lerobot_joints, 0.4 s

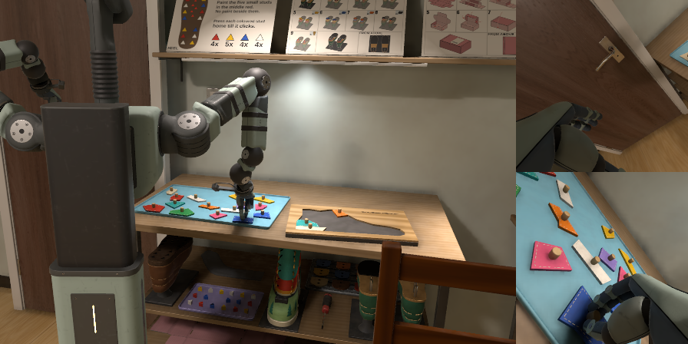R joints 128 34 -31 137 -34 45 -48, 339 -354 803, -1 0 -100, 98 -22 -1, 8, tips 12 26 104, 20 46 105, 5 47 105, -9 34 55. L joints 167 58 45 120 72 -12 -34, 440 299 1116, 0 0 -100, -100 0 0, 81, tips 13 10 103, 18 -89 104, 3 -89 105, -11 -90 102. Torso joints 704. Base. Camera -1144 -366 1364, 96 -2 -26, -2 -100 2
{"right_j1.pos": 127.7, "right_j2.pos": 34.2, "right_j3.pos": -30.6, "right_j4.pos": 137.4, "right_j5.pos": -34.3, "right_j6.pos": 44.9, "right_j7.pos": -48.4, "right_grip.pos": 10, "right_thumb_x.pos": 12.4, "right_thumb_y.pos": 25.6, "right_thumb_z.pos": 104.1, "right_index_x.pos": 20.2, "right_index_y.pos": 45.8, "right_index_z.pos": 105.5, "right_middle_x.pos": 5.3, "right_middle_y.pos": 46.5, "right_middle_z.pos": 105.3, "right_ring_x.pos": -8.6, "right_ring_y.pos": 33.7, "right_ring_z.pos": 55.1, "left_j1.pos": 166.9, "left_j2.pos": 58.4, "left_j3.pos": 44.9, "left_j4.pos": 120.5, "left_j5.pos": 71.8, "left_j6.pos": -12.1, "left_j7.pos": -34.1, "left_grip.pos": 100, "left_thumb_x.pos": 12.6, "left_thumb_y.pos": 10.3, "left_thumb_z.pos": 103.3, "left_index_x.pos": 17.8, "left_index_y.pos": -89.0, "left_index_z.pos": 104.3, "left_middle_x.pos": 3.4, "left_middle_y.pos": -89.5, "left_middle_z.pos": 105.3, "left_ring_x.pos": -10.6, "left_ring_y.pos": -90.1, "left_ring_z.pos": 102.1, "t1.pos": 704.5, "forward.pos": 0.0, "left.pos": 0.0, "turn_left.pos": 0.0}

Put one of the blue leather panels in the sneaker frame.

{"right_j1.pos": 131.9, "right_j2.pos": 32.0, "right_j3.pos": -33.4, "right_j4.pos": 139.5, "right_j5.pos": -33.8, "right_j6.pos": 43.0, "right_j7.pos": -47.2, "right_grip.pos": 7, "right_thumb_x.pos": 12.5, "right_thumb_y.pos": 27.6, "right_thumb_z.pos": 103.3, "right_index_x.pos": 19.6, "right_index_y.pos": 45.8, "right_index_z.pos": 104.8, "right_middle_x.pos": 5.3, "right_middle_y.pos": 46.4, "right_middle_z.pos": 105.2, "right_ring_x.pos": -8.6, "right_ring_y.pos": 33.7, "right_ring_z.pos": 53.0, "left_j1.pos": 166.9, "left_j2.pos": 58.4, "left_j3.pos": 44.9, "left_j4.pos": 120.5, "left_j5.pos": 71.8, "left_j6.pos": -12.1, "left_j7.pos": -34.1, "left_grip.pos": 100, "left_thumb_x.pos": 12.6, "left_thumb_y.pos": 10.3, "left_thumb_z.pos": 103.3, "left_index_x.pos": 17.8, "left_index_y.pos": -89.0, "left_index_z.pos": 104.3, "left_middle_x.pos": 3.4, "left_middle_y.pos": -89.5, "left_middle_z.pos": 105.3, "left_ring_x.pos": -10.6, "left_ring_y.pos": -90.1, "left_ring_z.pos": 102.1, "t1.pos": 704.5, "forward.pos": 0.0, "left.pos": 0.0, "turn_left.pos": 0.0}
